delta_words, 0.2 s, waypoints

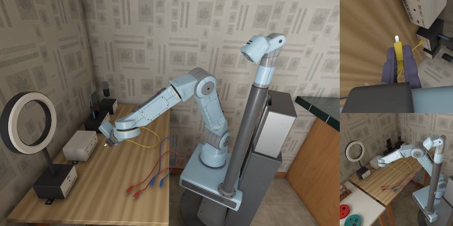R -244 504 607, -55 73 40, -70 -67 25, 10. Base. Camera 631, 2 49 87, 100 -5 0

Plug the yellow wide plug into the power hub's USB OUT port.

R left 11 down 2 away 20 tipaway 7 cw 3 tipleft 6 close 10 B500500500
